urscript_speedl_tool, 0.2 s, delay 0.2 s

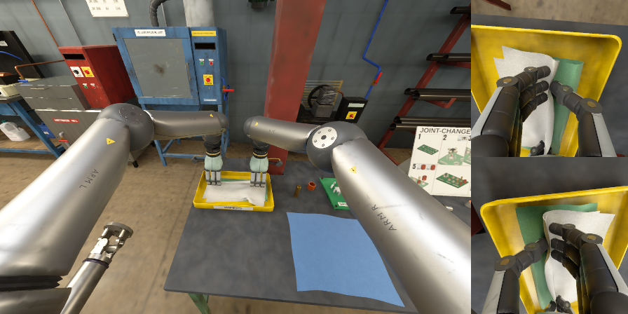R 98 537 503, -2 99 -12, -7 -12 -99, 0, tips 0 -10 143, 23 9 147, 0 8 144, -23 8 147. L -94 538 515, -1 99 -11, 7 11 99, 0, tips 0 9 144, 23 -8 147, 0 -8 145, -23 -8 147. Base. Head 6 37. Camera 560, 0 61 79, 100 0 0

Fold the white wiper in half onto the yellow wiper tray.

speedl(in_tool([0.002, 0.004, 0.000, 0.00, 0.00, 0.00]), a=5) # right
rq_move(255) # right
set_thumb([0.000, 0.000, 0.000]) # right
set_index([0.000, 0.000, 0.000]) # right
set_middle([0.000, 0.000, 0.000]) # right
set_ring([0.000, 0.000, 0.000]) # right
speedl(in_tool([0.000, 0.000, 0.000, 0.00, 0.00, 0.00]), a=5) # left
rq_move(255) # left
set_thumb([0.000, 0.000, 0.000]) # left
set_index([0.000, 0.000, 0.000]) # left
set_middle([0.000, 0.000, 0.000]) # left
set_ring([0.000, 0.000, 0.000]) # left
set_base([0.000, 0.000, 0.00])
set_head([0.00, 0.00])
